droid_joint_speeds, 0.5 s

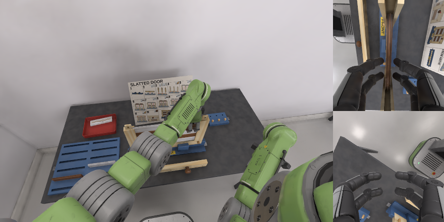R joints 46 -25 49 86 121 138 -45, 300 -463 918, -5 -11 -99, -58 82 -6, 25, tips 18 -20 131, 18 20 131, -18 20 130, -18 -20 131. L joints -42 48 10 38 140 118 3, 525 -201 960, 0 1 -100, 100 0 0, 20, tips 18 18 146, 18 -18 147, -18 -18 147, -18 18 147. Torso joints 802. Base. Head -9 52. Camera 108 -14 1643, 61 -9 -78, -15 -99 0

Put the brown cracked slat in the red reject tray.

[0.00, 0.00, 0.00, 0.00, 0.00, 0.00, 0.00, 0.81, 0.000, 0.000, 0.000, 0.000, 0.000, 0.000, 0.000, 0.000, 0.000, 0.000, 0.000, 0.000, 0.00, -0.03, 0.02, 0.02, -0.01, 0.02, -0.02, 0.86, 0.000, -0.005, 0.000, 0.000, 0.005, 0.000, 0.000, 0.006, -0.001, 0.000, -0.005, 0.000, 0.000, 0.000, 0.000, 0.000, 0.00, 0.00]
